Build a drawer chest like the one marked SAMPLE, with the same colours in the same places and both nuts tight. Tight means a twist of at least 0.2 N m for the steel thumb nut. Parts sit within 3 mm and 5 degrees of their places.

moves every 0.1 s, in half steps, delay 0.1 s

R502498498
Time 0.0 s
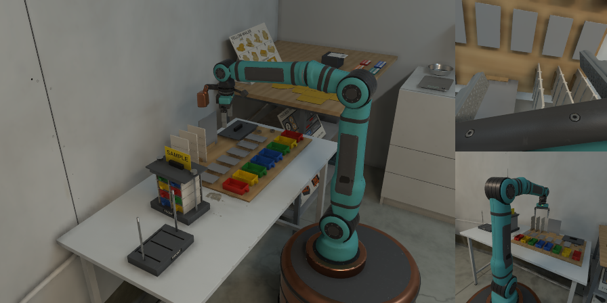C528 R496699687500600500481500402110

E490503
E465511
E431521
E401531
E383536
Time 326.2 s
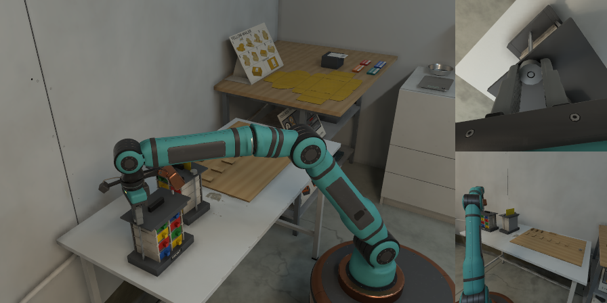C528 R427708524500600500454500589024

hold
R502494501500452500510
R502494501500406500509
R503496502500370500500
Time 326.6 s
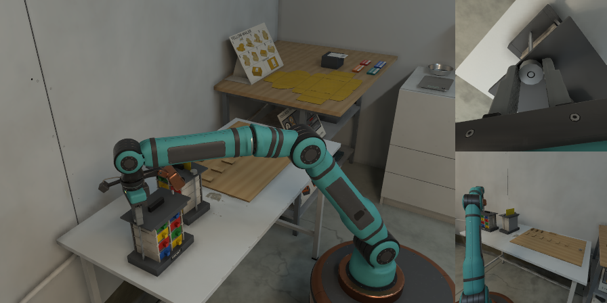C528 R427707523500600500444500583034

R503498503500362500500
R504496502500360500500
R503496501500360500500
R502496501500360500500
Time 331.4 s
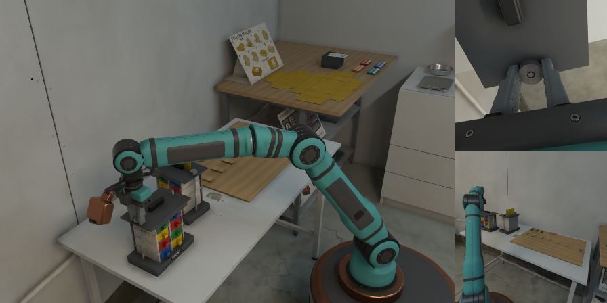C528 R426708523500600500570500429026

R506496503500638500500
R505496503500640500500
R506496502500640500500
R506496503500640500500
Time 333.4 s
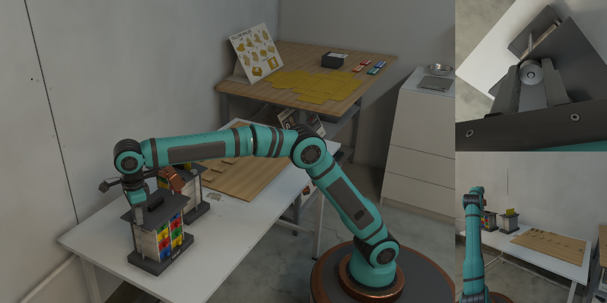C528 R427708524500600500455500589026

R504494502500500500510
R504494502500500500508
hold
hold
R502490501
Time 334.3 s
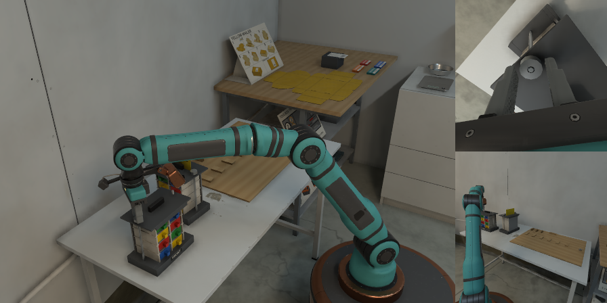C528 R427703524500600500454500589034

R550430563500472500500
R567442584500466500504
R579460599500462500500
R583478608500462500500
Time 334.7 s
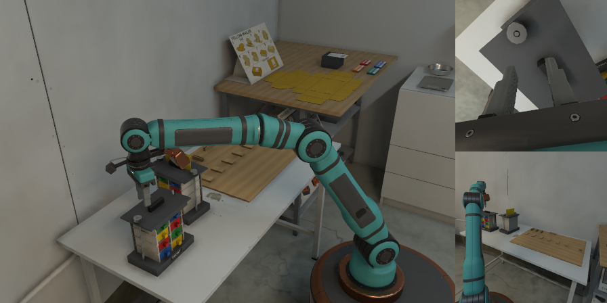C528 R435693535500600500440500580038

R585492611500460500500
R587498613500460500500
R585504612500460500500
R585508614501462502500
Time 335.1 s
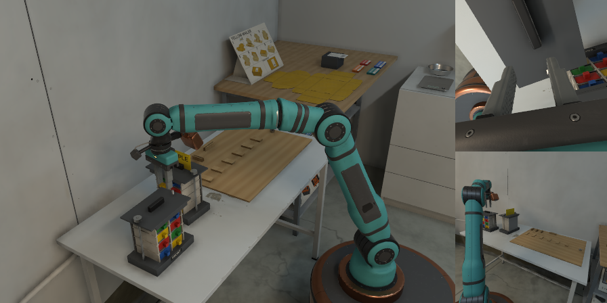C528 R449691553500600499422500563038

R583512615501462502500
R583514615503462501500
R582516614502462499500
R581518613502462499500
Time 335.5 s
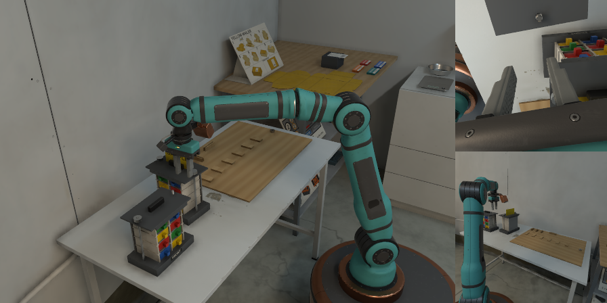C528 R463694573500600499410500543038

R580518615502462499500
R578520616502460499500
R576520617502460499500
R574522618502460501500
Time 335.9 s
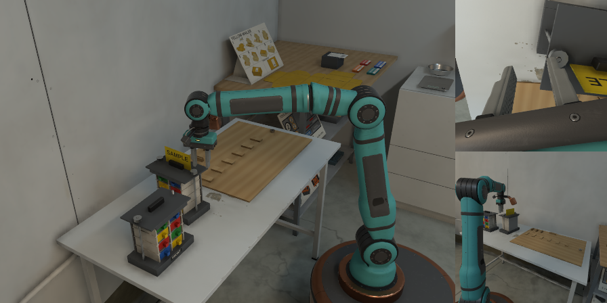C528 R477698593500600499402500521038

R572522619502462502500
R569520621502462500500
R566520622502462500500
R562522624502462500500
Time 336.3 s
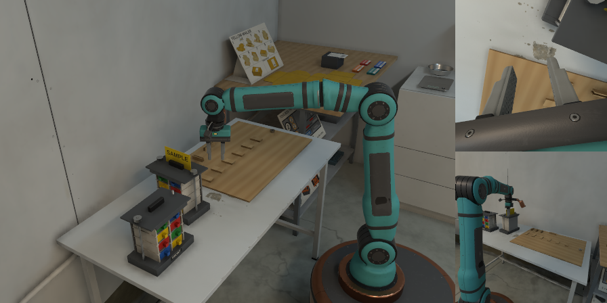C528 R489702613500600499400500497038

R559522625502462500500
R556520627502462500500
R551520629502460500500
R548522628502460500500
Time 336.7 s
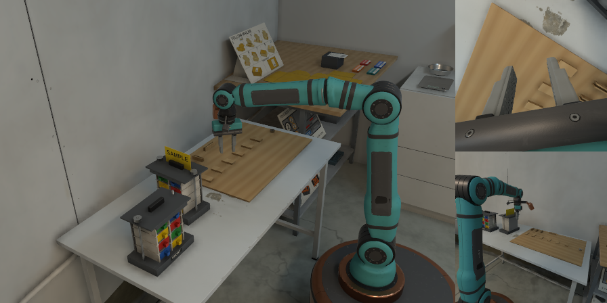C528 R499706635500600499403500474038

R545522630502460501500
R543522631502462501500
R543522632503462499500
R544524630503462499500
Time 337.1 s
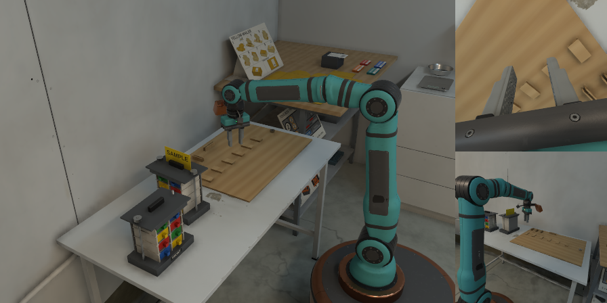C528 R506710657499600499412499452038

R543526629503460499500
R545528628500460500500
R546528628500462500500
R549530627501462498500
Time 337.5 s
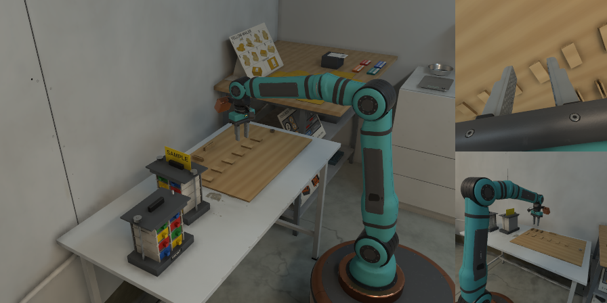C528 R514715679500600499426499433038

R552530625503462500500
R553530625503460500500
R553530625503460500500
R555530623503460500500
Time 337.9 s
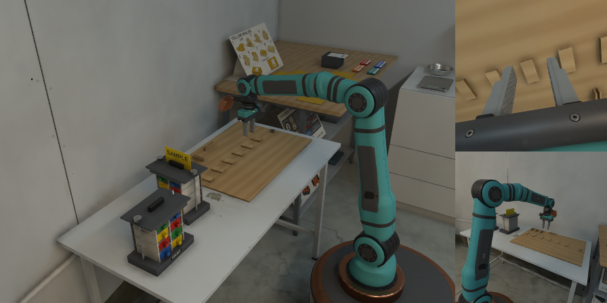C528 R522721701500600499444499417038

R554530622502462499500
R556530622500462500500
R556532622500462500500
R557534622500462500500
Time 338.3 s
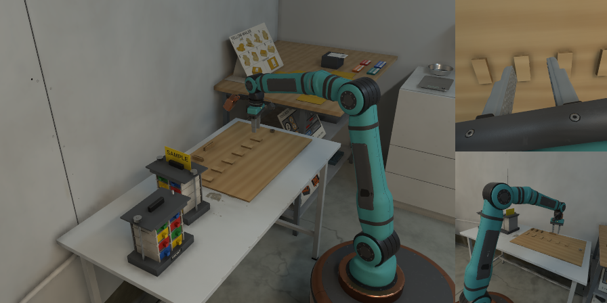C528 R532727723500600499465499406038

R558534620502462499500
R559534621502460499500
R559536620502460500500
R559536618502460500500
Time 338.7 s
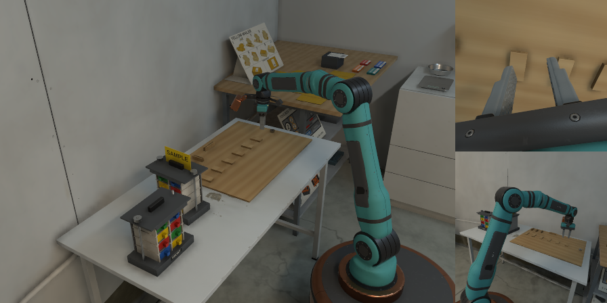C528 R541733744500600499488499401038

R557538619502462500500
R554538608502464500500
R546538591502470500500
R533536563500478500500
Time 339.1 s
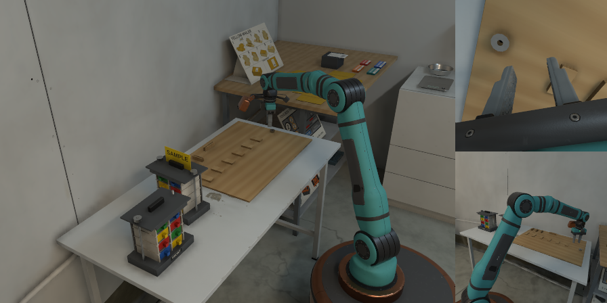C528 R551740764500600500511500401038

R520536535
R508530513
hold
hold
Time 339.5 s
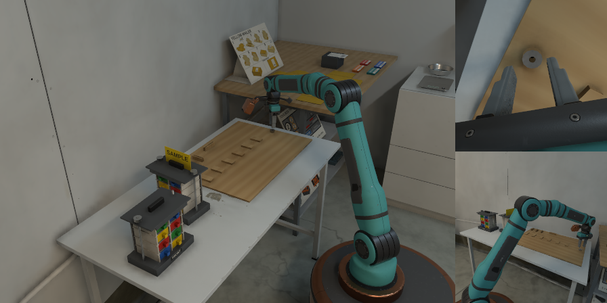C528 R554747770500600499518499402038

R502498498502500500500
hold
hold
hold
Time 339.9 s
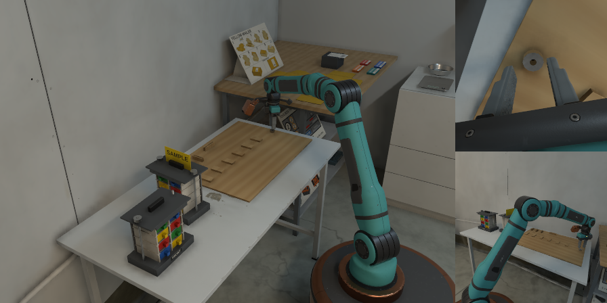C528 R554747771500600500518500402038

hold
R501496496
R499496494
hold
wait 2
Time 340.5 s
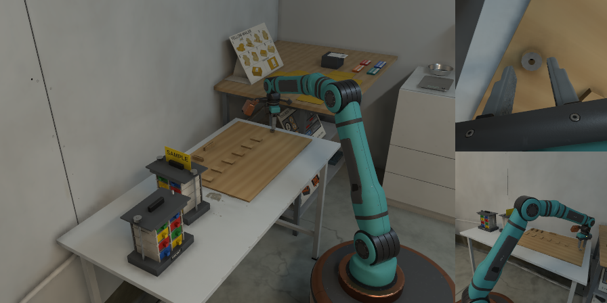C528 R554747770500600500518500402038

R501510496
R503524496
R503534496
R502536498500500498500
R502524498
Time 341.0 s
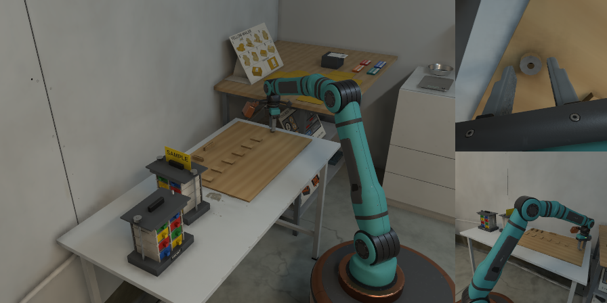C528 R554751770500600500518500402038

hold
hold
hold
R500496498500500500478
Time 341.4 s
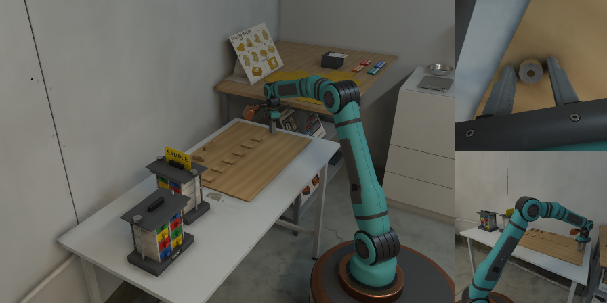C528 R554754770501600500518500402038

hold
hold
hold
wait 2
R501484496500498500500
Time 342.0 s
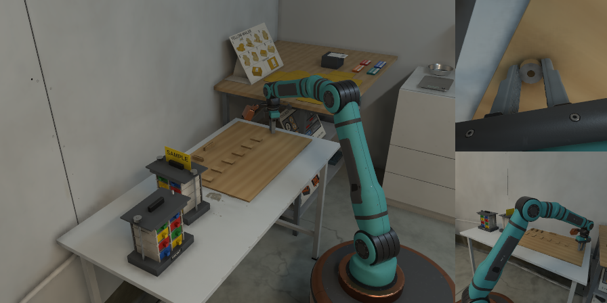C528 R554754770501600500518500402026

R498472489500496500500
R488460467500488502500
R475454440500478502500
R461450412500466500500
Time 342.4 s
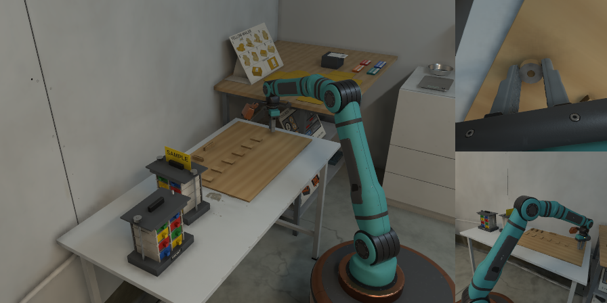C528 R552749766500600500524500403026

R452450393500460500500
R447450384500456500500
R447452380500456500500
R446452377499454502500
